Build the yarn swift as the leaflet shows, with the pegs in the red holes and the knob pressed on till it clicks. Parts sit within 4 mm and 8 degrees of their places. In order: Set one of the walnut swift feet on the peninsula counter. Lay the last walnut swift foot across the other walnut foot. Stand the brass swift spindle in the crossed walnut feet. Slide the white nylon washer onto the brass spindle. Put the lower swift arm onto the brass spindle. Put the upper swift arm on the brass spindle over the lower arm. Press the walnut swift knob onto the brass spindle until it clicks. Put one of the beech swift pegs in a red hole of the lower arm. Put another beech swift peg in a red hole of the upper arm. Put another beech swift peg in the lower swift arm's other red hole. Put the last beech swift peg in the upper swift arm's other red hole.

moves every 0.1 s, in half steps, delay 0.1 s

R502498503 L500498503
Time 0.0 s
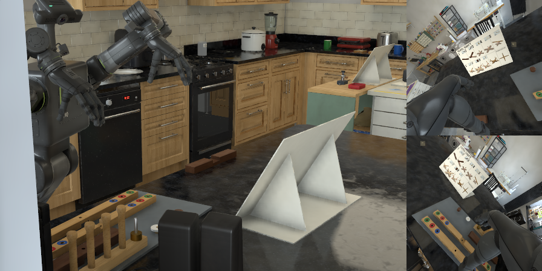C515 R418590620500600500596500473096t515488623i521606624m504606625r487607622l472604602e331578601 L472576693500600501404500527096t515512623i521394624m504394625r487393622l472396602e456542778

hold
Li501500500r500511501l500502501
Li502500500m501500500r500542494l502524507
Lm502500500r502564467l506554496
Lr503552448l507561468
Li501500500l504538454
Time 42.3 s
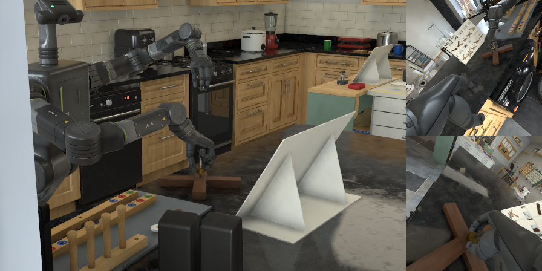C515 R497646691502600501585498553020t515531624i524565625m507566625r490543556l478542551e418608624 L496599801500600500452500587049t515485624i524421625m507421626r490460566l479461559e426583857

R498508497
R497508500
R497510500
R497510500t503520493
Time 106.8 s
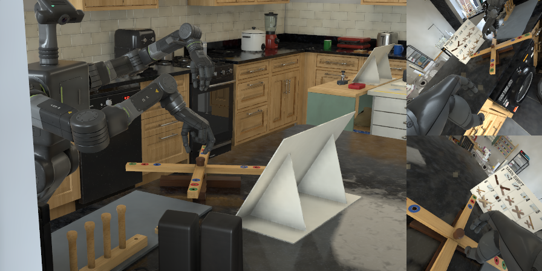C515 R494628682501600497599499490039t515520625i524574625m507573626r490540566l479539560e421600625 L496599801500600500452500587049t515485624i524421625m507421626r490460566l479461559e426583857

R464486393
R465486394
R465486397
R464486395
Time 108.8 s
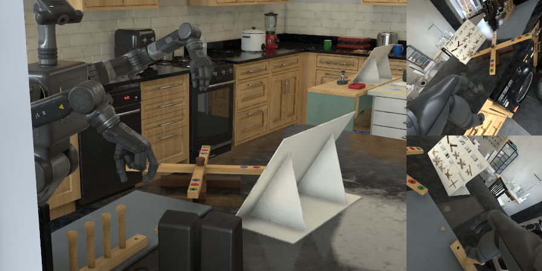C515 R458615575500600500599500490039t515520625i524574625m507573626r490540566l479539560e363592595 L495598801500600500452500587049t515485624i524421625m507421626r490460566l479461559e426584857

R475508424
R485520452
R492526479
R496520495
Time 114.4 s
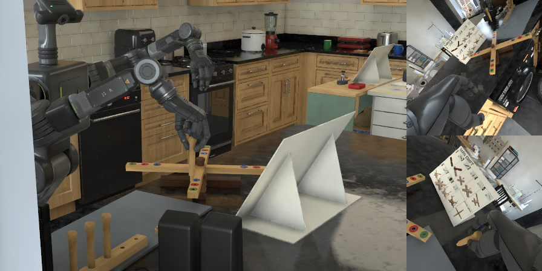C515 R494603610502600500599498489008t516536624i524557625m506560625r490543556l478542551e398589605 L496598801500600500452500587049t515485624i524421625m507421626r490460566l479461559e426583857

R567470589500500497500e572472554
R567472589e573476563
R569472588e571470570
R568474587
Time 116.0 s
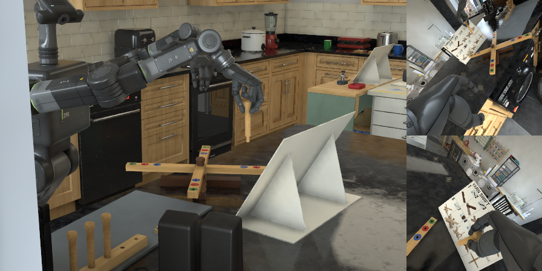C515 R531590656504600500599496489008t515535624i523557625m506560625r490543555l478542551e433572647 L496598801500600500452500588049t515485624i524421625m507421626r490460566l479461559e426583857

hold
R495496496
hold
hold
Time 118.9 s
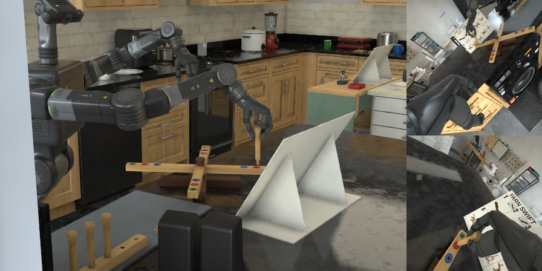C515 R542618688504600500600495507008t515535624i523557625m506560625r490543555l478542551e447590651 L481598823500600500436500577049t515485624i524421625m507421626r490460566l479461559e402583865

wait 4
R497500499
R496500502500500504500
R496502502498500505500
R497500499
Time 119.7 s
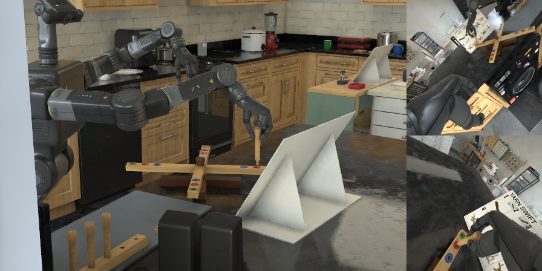C515 R542618688503600500600497507008t515535624i523557625m506560625r490543555l478542551e447590652 L481598823500600500436500577049t515485624i524421625m507421626r490460566l479461559e402583865

R497504499i500499499
R498506496
R496508497
R496510497
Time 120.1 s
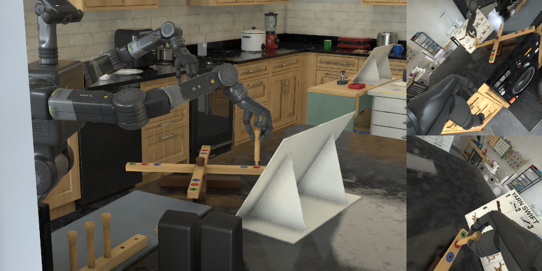C515 R542619689502600500600498507008t515535624i523557624m506560625r490543555l478542551e448590653 L481599823500600500436500577049t515485624i524421625m507421626r490460566l479461559e402583865

R497510499
R499510498
R499508498
R497508499e499498498
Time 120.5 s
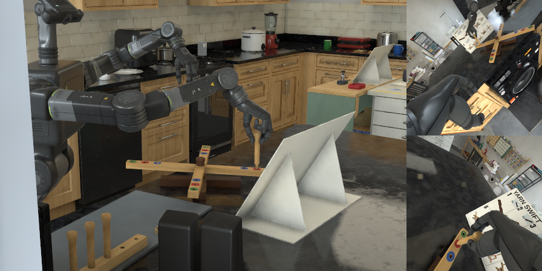C515 R542622688502600500600498507008t515536624i524557624m506560625r490543555l478542551e447592653 L481598823500600500436500577049t515485624i524421625m507421626r490460566l479461559e402583865

R496510497
R496510497
R497506499501498502500
R498502505500496500500
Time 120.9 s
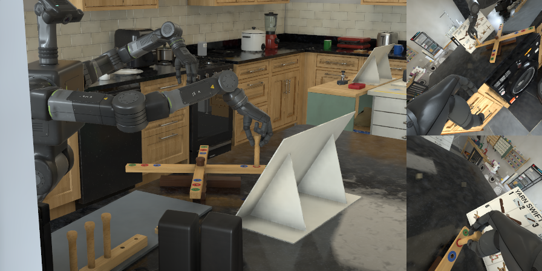C515 R542624688502600500600498507008t515536624i524557624m506560625r490543555l478542551e447592652 L481598823500600500436500577049t515485624i524421625m507421626r490460566l479461559e402583865

R499498507500494500500
R497498504
hold
hold
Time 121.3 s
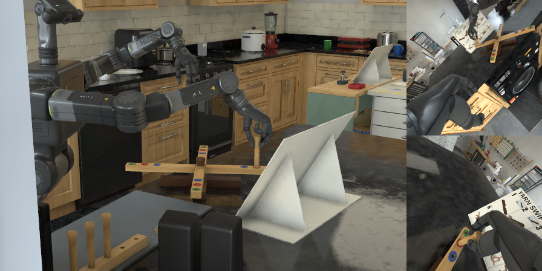C515 R542625690501600500599499510008t515536624i524557624m506560625r490543555l478542551e448592653 L481599823500600500436500577049t515485624i524421625m507421626r490460566l479461559e402583865

hold
Rt499506498i500499500m500495498
Rt500502499m500498499
Rt500499500i500501500m500501500
Rt500499500i500502500m500501500
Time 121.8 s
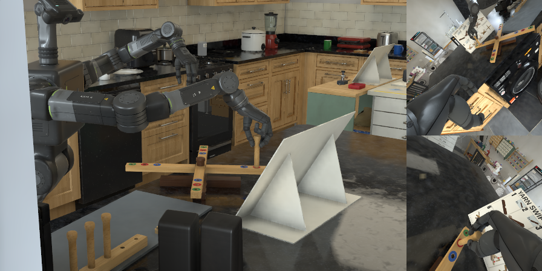C515 R542624690501600500599499510009t515535624i524557625m506560625r490543555l478542551e447592653 L481598823500600500436500577049t515485624i524421625m507421626r490460566l479461559e402583865

Rt500498500i500503500m500502500
Rt500498500i500503500m500502500
Rt500494500i500506500m500506500r500499501l500499501
Rt500492500i500508501m500507500r500499502
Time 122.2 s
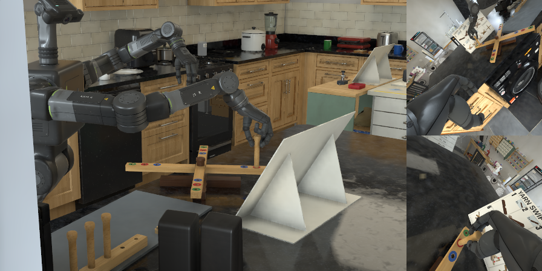C515 R542625690501600500599499510013t515533624i524560624m506562625r490543555l478542551e447592653 L481598823500600500436500577049t515485624i524421625m507421626r490460566l479461559e402583865

Rr500498506l501498505
Rt500496500i500504501r500499504l501499504
Ri500502500r500498507l501498504
Rr500499505l501498503
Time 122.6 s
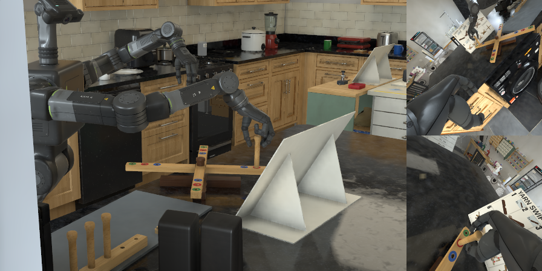C515 R542625690501600500599499510028t515525624i524568625m506569625r490541560l479540555e447592653 L481598823500600500436500577049t515485624i524421625m507421626r490460566l479461559e402583865

Rl501499503
Rr500500502l500500502
hold
Rl500501501
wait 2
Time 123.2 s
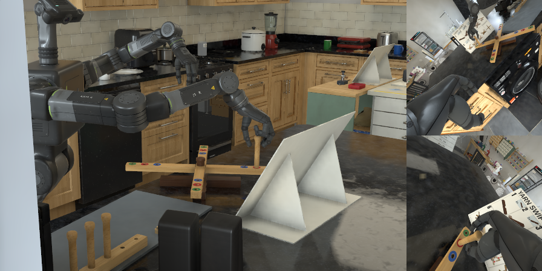C515 R542625690501600500599499510029t515525624i524569625m506569625r490540566l479539559e447592653 L481598823500600500436500577049t515485624i524421625m507421626r490460566l479461559e402583865

R497472499
R496446497
R491414491
R483406477
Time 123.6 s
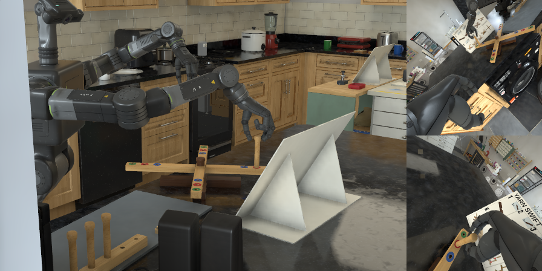C515 R542618689501600500599499510029t515525624i524569625m506569625r490540566l479539559e448590653 L481598823500600500436500577049t515485624i524421625m507421626r490460566l479461559e402583865

R466418452
R450452426
R439480405e460510402
R435498400e452512399
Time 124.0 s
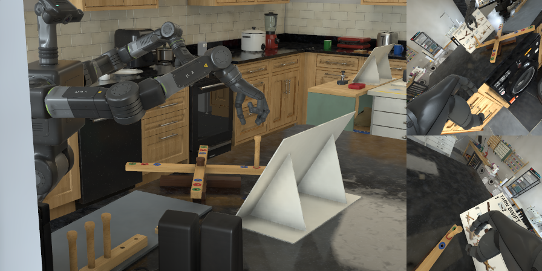C515 R534604679502600499599498510029t515525624i524569625m506569625r490540566l479539559e445584645 L481599823500600499436500577049t515485624i524421625m507421626r490460566l479461559e402583865

R435506400501502502500
R435508405
R435508405
R434508403
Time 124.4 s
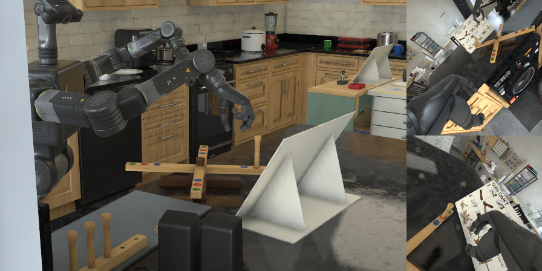C515 R522605660502600500600498509029t515525624i524569625m506569625r490540566l479539559e434588626 L481598823500600500436500577049t515485624i524421625m507421626r490460566l479461559e402583865

R434506403
R434506403
R434506403
R435506405
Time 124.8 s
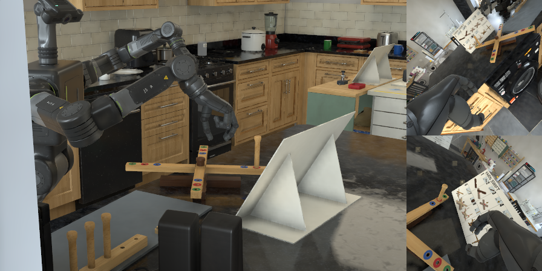C515 R508607640502600500600498509029t515525624i524569625m506569625r490540566l479539559e420591611 L481598823500600500436500577049t515485624i524421625m507421626r490460566l479461559e402583865

R437506404501502502500e422502453
R438504406e422494457
R435506405
R435506405
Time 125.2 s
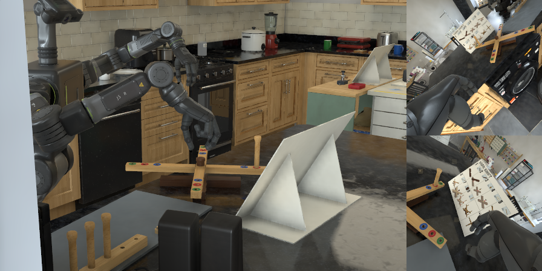C515 R495608621501600500600499508029t515525624i524569625m506569625r490540566l479539559e404592601 L481599822500600500436500577049t515485624i524421625m507421626r490460566l479461559e402583865

R437504404 L499496498
R437504404
R437506404
R438506406
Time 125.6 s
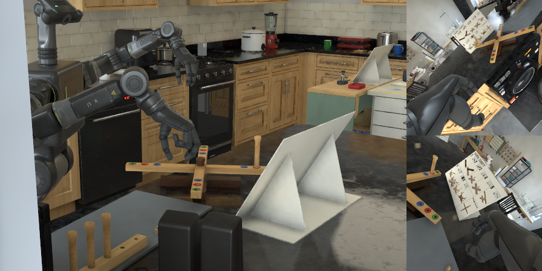C515 R482610602501600500600499508029t515525624i524569625m506569625r490540566l479539559e388592596 L481598822500600500436500577049t515485624i524421625m507421626r490460566l479461559e402583865

R436506406
R436506406499502503500
R437506404
R438508406
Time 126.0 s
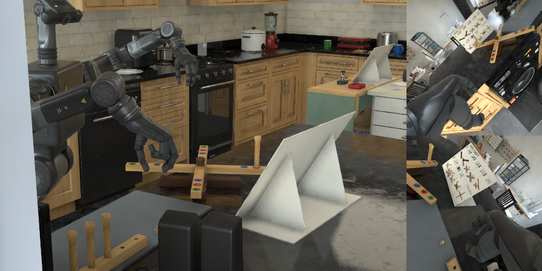C515 R469611582501600500600499508029t515525624i524569625m506569625r490540566l479539559e375590594 L481598822500600500436500577049t515485624i524421625m507421626r490460566l479461559e402583865

R438506406
R438506407
R438506407
R440506411500502500500
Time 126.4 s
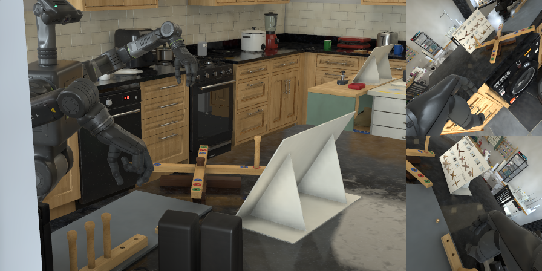C515 R456613563500600500600500508029t515525624i524569625m506569625r490540566l479539559e368588594 L480598822500600500436500577049t515485624i524421625m507421626r490460566l479461559e402583865

R448514423
R461526441
R478532468
R492528488
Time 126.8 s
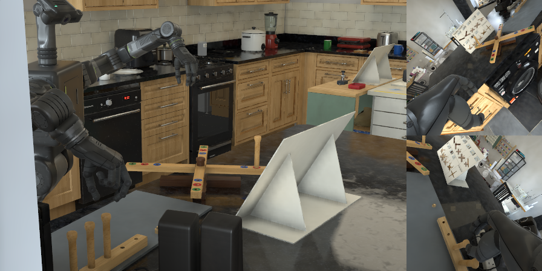C515 R446617548501600501600499507029t515525624i524569625m506569625r490540566l479539559e367588594 L480598822500600500436500577049t515485624i524421625m507421626r490460566l479461559e402583865

R499514498
R501504502
hold
hold
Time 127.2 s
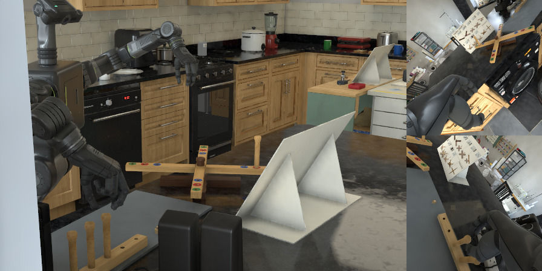C515 R445620548500600500600499507029t515525624i524569625m506569625r490540566l479539559e366588594 L480598822500600500436500577049t515485624i524421625m507421626r490460566l479461559e402583865

hold
hold
hold
R506498504
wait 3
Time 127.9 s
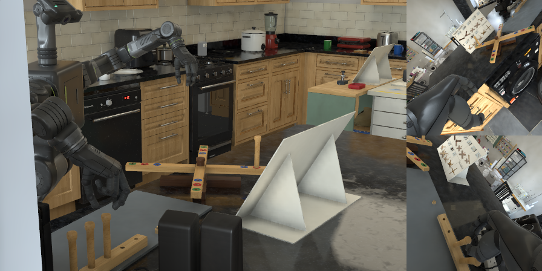C515 R446620548500600500600500507029t515525624i524569625m506569625r490540566l479539559e367588594 L480598822500600500436500577049t515485624i524421625m507421626r490460566l479461559e402583865

R503516501
R505534502
R504546503
R503546501
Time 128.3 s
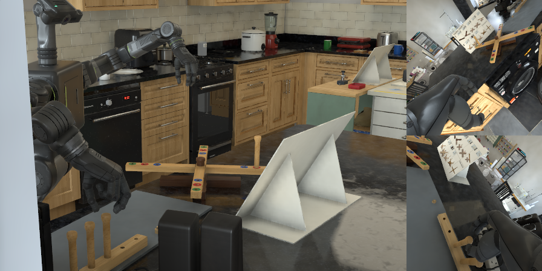C515 R446623548500600500600500507029t515525624i524569625m506569625r490540566l479539559e366588594 L480598822500600500436500577049t515485624i524421625m507421626r490460566l479461559e402583865

R500540500
R500530500
R501516502
hold
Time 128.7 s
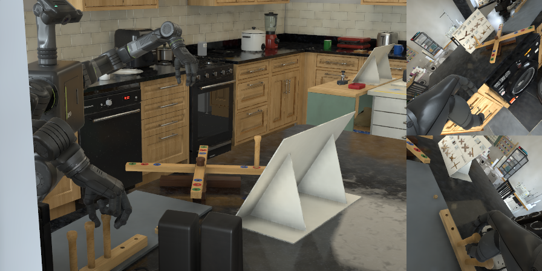C515 R447632548500600500600499507029t515525624i524569625m506569625r490540566l479539559e365588594 L480598822500600500436500577049t515485624i524421625m507421626r490460566l479461559e402583865

hold
hold
Rt500505500i500495500m500494500
Rt500510500i500489500m500489500
Rt500511500i500489500m500489500
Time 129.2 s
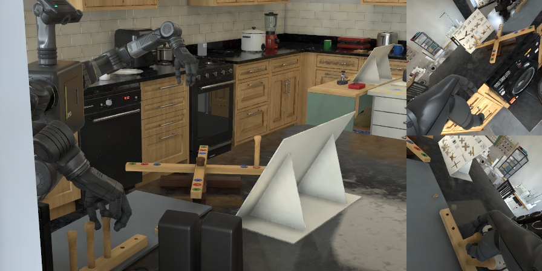C515 R447633548500600500600500507024t515527624i524566625m506566625r490540566l479539559e365588594 L480598822500600500436500577049t515485624i524421625m507421626r490460566l479461559e402583865

Rt500504499i500498499m500498499
Rt500498500i500498500m500499500
Rt500502499i500498500m500497499
Rt500508498i499494499m500494498r500500498l500500498
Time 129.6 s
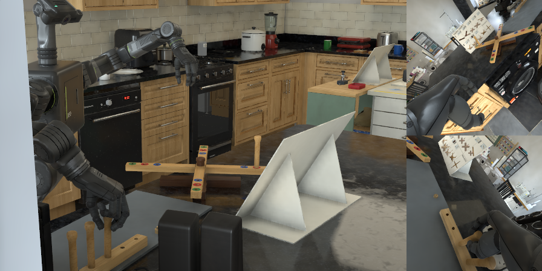C515 R447633548500600500600500507013t515532624i524560625m506561625r490540566l479539559e365588594 L480598822500600500436500577049t515485624i524421625m507421626r490460566l479461559e402583865

Rt501514496i499493498m500492497r500500497
R501486502t501513496l501500497
R501464502t500510497r500500497
R504440514t500507498i499498499m500494498r500500497l501501498
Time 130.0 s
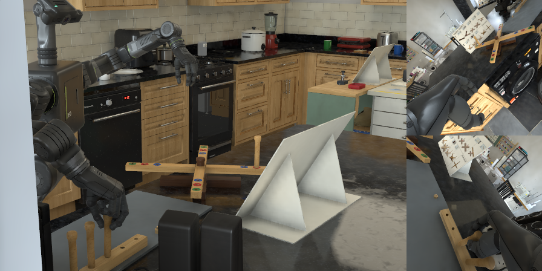C515 R447631548501600500600499507008t516535624i524556625m506559625r490540563l479539557e365588594 L480598822500600500436500577049t515485624i524421625m507421626r490460566l479461559e402583865

R509426533l500500498
R516434561r500500497l500500498
R524460588l500500498
R528486606
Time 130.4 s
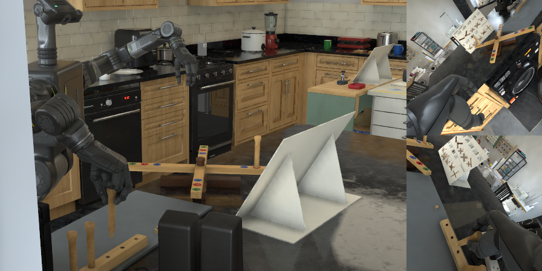C515 R449619556501600500600499507008t516534624i523556625m507559626r490540560l479539554e364587594 L480598822500600500436500577049t515485624i524421625m507421626r490460566l479461559e402583865

R531494612t500509497m499494497r500501498l500501498
R530494610501500497500t500511497i499496499m499493497
R533494611t500512496m499492496
R530494610r499501499l500501499
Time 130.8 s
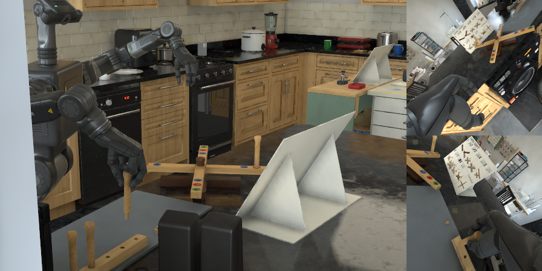C515 R455617579501600500600499507008t516535624i523556625m506559625r491541558l479540552e358585594 L480598822500600500436500577049t515485624i524421625m507421626r490460566l479461559e402583865

R530494610
R530492610l500501499
R532494609r500501499
R532494609502498499500
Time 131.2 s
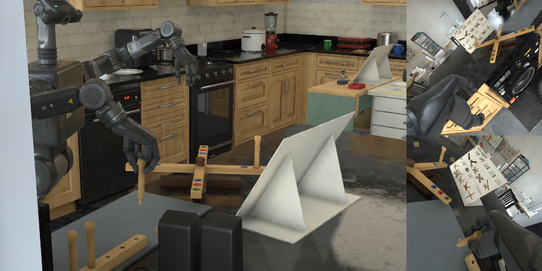C515 R461616601501600500600499507007t516535624i523556625m506559625r490541557l478542551e360585594 L480598822500600500436500577049t515485624i524421625m507421626r490460566l479461559e402583865

R530494610
R529492608502500499500e559518499
R530494610e570516502
R530494610501500497500e577516508
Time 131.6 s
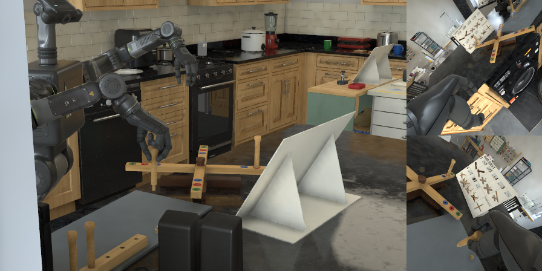C515 R467615623502600500600498507007t516535624i523556625m506559625r490542556l478542551e371590594 L481598822500600500436500577049t515485624i524421625m507421626r490460566l479461559e402583865

R530496610t499509497m500493497r500501499e583520512
R530494610t499511496
R529492608t499510497
R529494608t499508497i500498499m500494497
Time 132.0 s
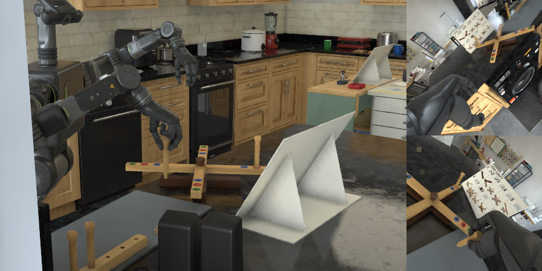C515 R474614646503600500600497507007t515535624i523556625m506559625r490543556l478542551e388593596 L481598822500600500436500577049t515485624i524421625m507421626r490460566l479461559e402584865

R530494610t499507498
R529494608
R528494606m500495498
R527494609501500497500
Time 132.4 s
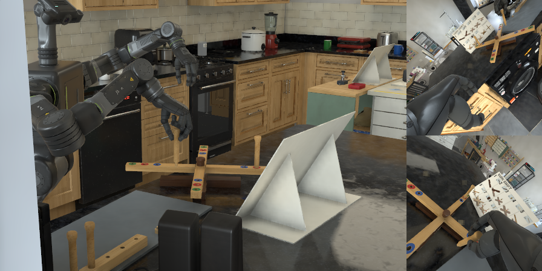C515 R480613668503600501600497507008t515534624i524556625m506558625r490543556l478542551e409596604 L481598822500600500436500577049t515485624i524421625m507421626r490460566l479461559e402584865

R527494609
R528494606
R528492606e576486581
R526492607e569480585
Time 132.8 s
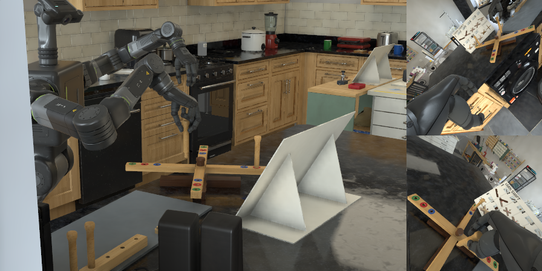C515 R487612690503600501600497507008t515534624i524556625m506559625r490543556l478542551e428596619 L481598823500600500436500577049t515485624i524421625m507421626r490460566l479461559e402584865

R526492607
R525494605501500497500
R525494605
R525492605
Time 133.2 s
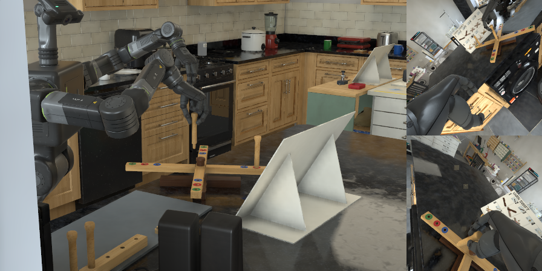C515 R493611712504600501600496507008t515534624i524556625m506559625r490543556l478542551e441592637 L481599823500600500436500577049t515485624i524421625m507421626r490460566l479461559e402584865

R525492605t499510497m499493497
R523504591t499511496
R517524569t499512496i499497499m500492496
R509536538501500497500
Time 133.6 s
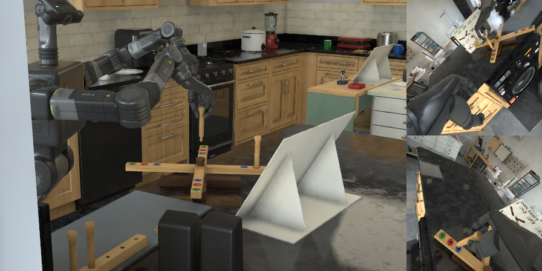C515 R499612733504600500600496507007t515535623i524556625m506559625r490543556l478542551e449590657 L481599823500600500436500577049t515485624i524421625m507421626r490460566l479461559e402584865

R502534513e502512513
R497522499t499507498i500499499m499493497
R497508495
R496502497i500499500
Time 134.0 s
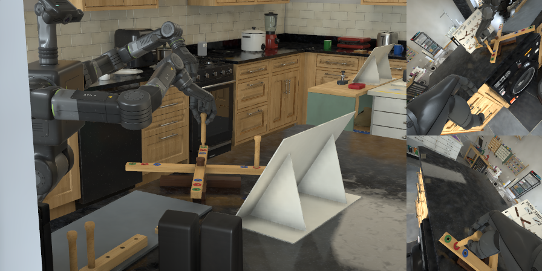C515 R500618736505600501600495507008t515535624i524556624m506559625r490543556l478542551e449592661 L481598822500600500436500577049t515485624i524421625m507421626r490460566l479461559e402583865

hold
hold
hold
hold
hold
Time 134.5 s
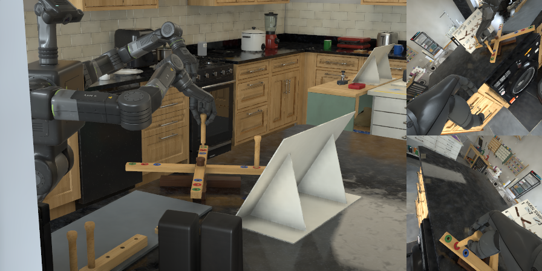C515 R499618736505600501600495507008t515535624i524556625m506559625r490543556l478542551e449593661 L481599823500600500436500577049t515485624i524421625m507421626r490460566l479461559e402583865

hold
hold
R496498495
R495498494
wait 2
